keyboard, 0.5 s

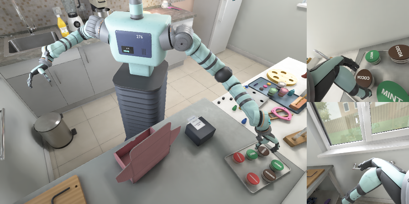R -635 536 682, 36 57 -74, -92 6 -40, 81, tips 13 -10 103, 18 89 104, 3 90 105. L 563 729 382, -4 99 -17, -98 0 20, 63, tips 13 -2 104, 18 -77 105, 4 -77 105. Base. Camera 775, 0 71 70, 100 0 0

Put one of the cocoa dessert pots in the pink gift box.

L> a1 f17 s2 x13 thumb 0 -5 0 index 0 4 0 middle 0 3 0
